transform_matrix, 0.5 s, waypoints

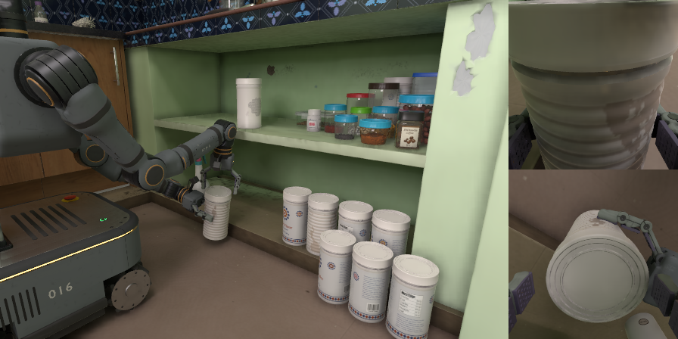R 564 -114 217, 0 16 -99, -56 81 13, 106. L 567 -102 125, 26 -92 -28, -97 -26 -4, 91. Camera -163 -921 599, 72 63 -27, 66 -75 0
right matrix: -0.825 -0.565 -0.003 0.564 -0.558 0.815 0.159 -0.114 -0.087 0.133 -0.987 0.217; gripper: 0.106
left matrix: 0.039 -0.966 0.256 0.567 -0.283 -0.256 -0.924 -0.102 0.958 -0.037 -0.284 0.125; gripper: 0.091

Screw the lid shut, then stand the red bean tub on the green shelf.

right matrix: -0.826 -0.564 -0.006 0.536 -0.558 0.815 0.158 -0.231 -0.084 0.134 -0.987 0.216
left matrix: 0.043 -0.970 0.238 0.554 -0.272 -0.241 -0.932 -0.048 0.961 -0.025 -0.274 0.149; gripper: 0.081
